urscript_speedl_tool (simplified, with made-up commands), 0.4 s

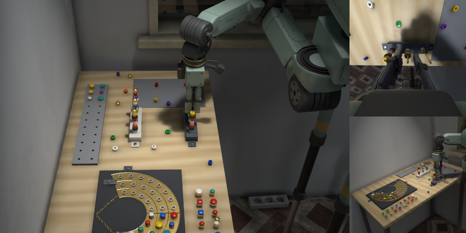R 67 838 1040, 0 100 -1, -4 1 100, 27. Camera 1731, 1 65 76, 100 -2 0

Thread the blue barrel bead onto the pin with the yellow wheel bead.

speedl(in_tool([-0.085, -0.059, -0.041, 0.00, 0.00, 0.02]), a=5)
rq_move(197)
